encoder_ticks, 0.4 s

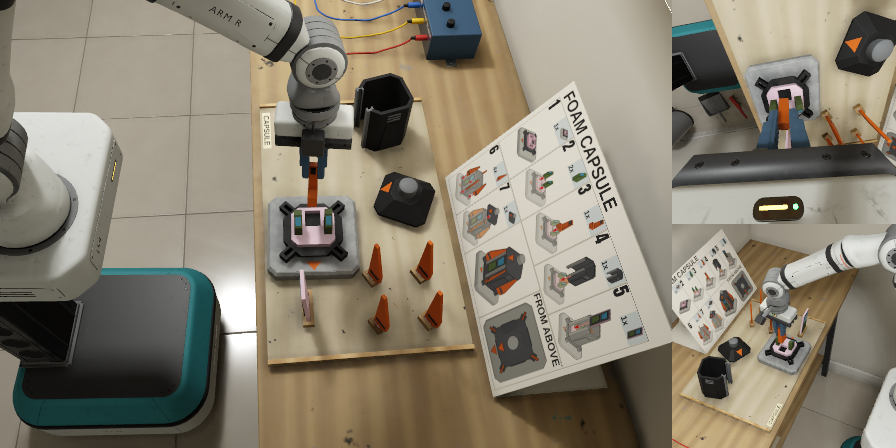R joints -5 20 109 -8 52 -76, 540 19 172, -1 -12 -99, 100 -6 0, 13. Torso joints 513. Base. Camera 531 -489 911, 5 48 -87, 100 -3 4
1987,2276,3286,1952,2645,1185,13,513,0,0,2048

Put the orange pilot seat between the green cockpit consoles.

1994,2305,3319,1937,2577,1142,1,513,0,0,2048
